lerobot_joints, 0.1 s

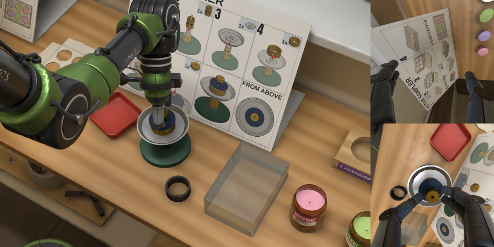R joints -26 16 62 -13 -109 -24, 473 -50 132, 7 9 -99, 66 74 12, 34, tips 0 -26 145, 12 25 146, -12 25 146. L joints 41 1 105 -28 -108 -46, 383 547 280, 34 29 -89, -94 11 -33, 126, tips 0 75 145, 12 -74 147, -12 -74 147. Torso joints 819. Base. Camera 39 -726 1154, 35 48 -80, 77 -64 -4
{"right_j1.pos": -25.5, "right_j2.pos": 16.2, "right_j3.pos": 61.6, "right_j4.pos": -12.7, "right_j5.pos": -108.7, "right_j6.pos": -23.8, "right_grip.pos": 27, "right_thumb_x.pos": 0.0, "right_thumb_y.pos": -26.3, "right_thumb_z.pos": 145.5, "right_index_x.pos": 11.5, "right_index_y.pos": 25.2, "right_index_z.pos": 146.3, "right_middle_x.pos": -11.5, "right_middle_y.pos": 25.1, "right_middle_z.pos": 146.0, "left_j1.pos": 41.1, "left_j2.pos": 1.2, "left_j3.pos": 104.7, "left_j4.pos": -27.5, "left_j5.pos": -107.8, "left_j6.pos": -46.1, "left_grip.pos": 100, "left_thumb_x.pos": 0.0, "left_thumb_y.pos": 75.2, "left_thumb_z.pos": 145.4, "left_index_x.pos": 11.5, "left_index_y.pos": -74.1, "left_index_z.pos": 146.5, "left_middle_x.pos": -11.5, "left_middle_y.pos": -74.0, "left_middle_z.pos": 146.5, "t1.pos": 819.0, "forward.pos": 0.0, "left.pos": 0.0, "turn_left.pos": 0.0}

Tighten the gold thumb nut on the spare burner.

{"right_j1.pos": -28.6, "right_j2.pos": 12.9, "right_j3.pos": 66.1, "right_j4.pos": -28.6, "right_j5.pos": -97.3, "right_j6.pos": -57.3, "right_grip.pos": 27, "right_thumb_x.pos": 0.0, "right_thumb_y.pos": -26.7, "right_thumb_z.pos": 145.5, "right_index_x.pos": 11.5, "right_index_y.pos": 25.3, "right_index_z.pos": 146.3, "right_middle_x.pos": -11.5, "right_middle_y.pos": 24.7, "right_middle_z.pos": 145.9, "left_j1.pos": 41.1, "left_j2.pos": 1.1, "left_j3.pos": 104.7, "left_j4.pos": -27.5, "left_j5.pos": -107.8, "left_j6.pos": -46.2, "left_grip.pos": 100, "left_thumb_x.pos": 0.0, "left_thumb_y.pos": 75.2, "left_thumb_z.pos": 145.4, "left_index_x.pos": 11.5, "left_index_y.pos": -74.1, "left_index_z.pos": 146.5, "left_middle_x.pos": -11.5, "left_middle_y.pos": -74.1, "left_middle_z.pos": 146.5, "t1.pos": 819.0, "forward.pos": 0.1, "left.pos": -0.1, "turn_left.pos": 0.0}
